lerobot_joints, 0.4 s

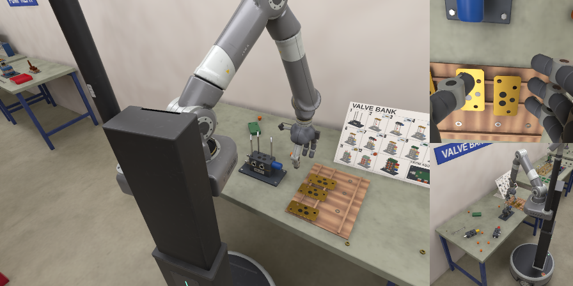R joints 29 43 -7 119 9 22 -42, 434 -267 122, 1 -1 -100, 98 -21 1, 66, tips 0 -45 176, 30 43 178, 0 43 178, -30 44 178. Torso joints 937. Base. Camera -457 -360 860, 71 40 -59, 41 -90 -12
{"j1.pos": 29.1, "j2.pos": 42.6, "j3.pos": -7.2, "j4.pos": 118.5, "j5.pos": 9.0, "j6.pos": 22.1, "j7.pos": -41.8, "grip.pos": 43, "thumb_x.pos": 0.0, "thumb_y.pos": -45.5, "thumb_z.pos": 176.1, "index_x.pos": 30.3, "index_y.pos": 43.3, "index_z.pos": 178.0, "middle_x.pos": 0.0, "middle_y.pos": 43.4, "middle_z.pos": 178.2, "ring_x.pos": -30.3, "ring_y.pos": 43.7, "ring_z.pos": 178.5, "t1.pos": 937.3, "forward.pos": 0.0, "left.pos": 0.0, "turn_left.pos": 0.0}

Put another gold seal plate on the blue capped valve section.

{"j1.pos": 38.2, "j2.pos": 52.5, "j3.pos": -5.8, "j4.pos": 106.1, "j5.pos": 6.2, "j6.pos": 24.8, "j7.pos": -48.4, "grip.pos": 43, "thumb_x.pos": 0.0, "thumb_y.pos": -46.0, "thumb_z.pos": 175.8, "index_x.pos": 30.3, "index_y.pos": 43.1, "index_z.pos": 178.3, "middle_x.pos": 0.0, "middle_y.pos": 43.3, "middle_z.pos": 178.2, "ring_x.pos": -30.3, "ring_y.pos": 43.9, "ring_z.pos": 178.6, "t1.pos": 937.4, "forward.pos": 0.0, "left.pos": 0.0, "turn_left.pos": 0.0}
